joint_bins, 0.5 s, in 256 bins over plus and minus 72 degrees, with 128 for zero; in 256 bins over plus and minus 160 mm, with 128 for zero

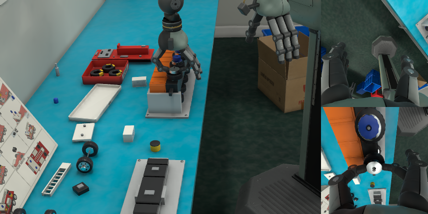R joints 116 24 -121 110 -64 15 30, 495 -113 132, 1 0 -100, -79 61 -1, 29, tips 0 -25 128, 23 78 145, 0 22 130, -23 78 145. L joints -27 137 50 124 -74 39 -109, 420 243 318, 0 0 -100, 0 -100 0, 126, tips 0 76 145, 23 -74 147, 0 -74 147, -23 -74 147. Torso joints 687. Base. Camera 1194 1143 808, -40 -78 -49, -87 49 -7

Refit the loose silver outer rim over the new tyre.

128 128 128 128 128 128 128 65 128 122 130 128 128 128 128 138 131 128 128 128 128 128 128 128 128 128 128 255 128 128 128 128 128 128 128 128 128 128 128 128 128 128 128 128
